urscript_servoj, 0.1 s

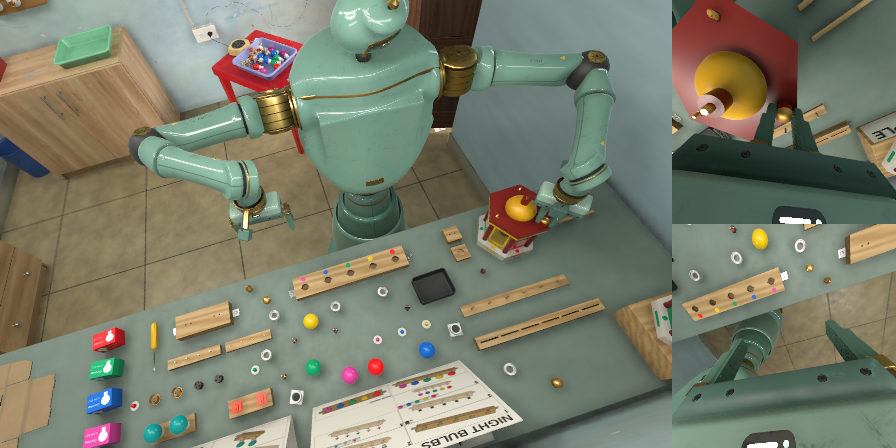R joints 132 76 -110 132 -113 117 -164, 337 -320 309, -1 0 -100, 0 -100 0, 110. L joints 96 77 -98 109 117 -98 -159, 421 411 178, 0 -1 -100, 65 76 -1, 22. Torso joints 336. Base. Camera 803 -149 1042, -51 0 -86, 19 98 -11
servoj([2.2998, 1.3337, -1.9179, 2.3042, -1.9801, 2.0443, -2.8704]) # right
rq_move(0) # right
servoj([1.6787, 1.3379, -1.7115, 1.8939, 2.0458, -1.7090, -2.7737]) # left
rq_move(203) # left
set_torso([0.336])
set_base([0.000, 0.000, 0.0000])

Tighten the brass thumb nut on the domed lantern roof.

servoj([1.6776, 1.3358, -1.7091, 1.8903, 2.0480, -1.7114, -2.7896]) # left
rq_move(255) # left
